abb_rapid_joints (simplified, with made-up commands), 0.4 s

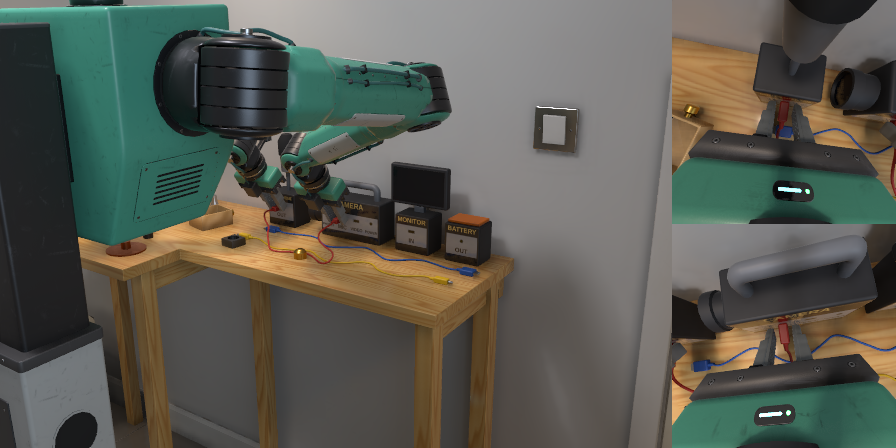R joints 83 5 -112 81 -133 64 95, 683 62 918, 58 0 -82, -1 -100 -1, 25. L joints 80 45 -107 99 -140 54 77, 686 246 921, 58 1 -81, 0 -100 0, 25. Torso joints 734. Base. Camera -583 -871 1396, 77 57 -30, 59 -81 -2
T_ROB_R: MoveAbsJ [82.9,5.2,-111.7,80.9,-133.1,64.1,95.3], v10, fine, tool0;
T_ROB_R: g_MoveTo 24.9;
T_ROB_L: MoveAbsJ [79.9,45.3,-106.8,99.4,-140.1,53.7,77.1], v10, fine, tool0;
T_ROB_L: g_MoveTo 24.9;
Set_torso [733.8];
Set_base [0.0,0.0,0.0];

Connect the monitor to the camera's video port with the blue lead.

T_ROB_R: MoveAbsJ [85.1,6.7,-110.5,85.5,-132.0,67.8,97.2], v80, fine, tool0;
T_ROB_R: g_MoveTo 48.9;
T_ROB_L: MoveAbsJ [82.8,46.7,-107.3,103.8,-138.9,57.1,79.2], v80, fine, tool0;
T_ROB_L: g_MoveTo 34.9;
